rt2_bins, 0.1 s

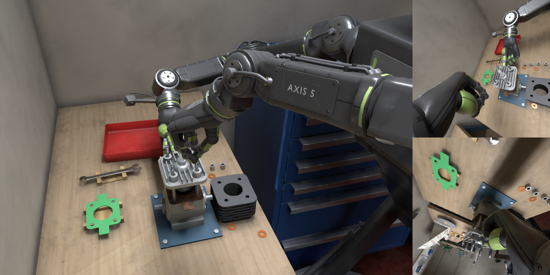R 485 -250 161, 27 96 11, -10 14 -99, 0, tips 0 45 122, 20 34 78, 6 44 74, -10 40 66, -22 39 59. L 476 -78 281, 0 0 -100, -60 80 0, 0, tips 15 -46 118, 24 -49 125, 3 -45 122, -10 -43 56, -22 -42 51. Base. Camera 666 440 706, -31 -76 -57, -93 38 0

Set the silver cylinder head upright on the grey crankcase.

0 127 128 128 128 130 131 254 129 128 128 128 128 128 128 128 128 128 128 128 128 128 128 128 128 128 128 128 128 255 128 131 129 129 127 128 128 127 129 128 128 128 128 128 128 128 128 128
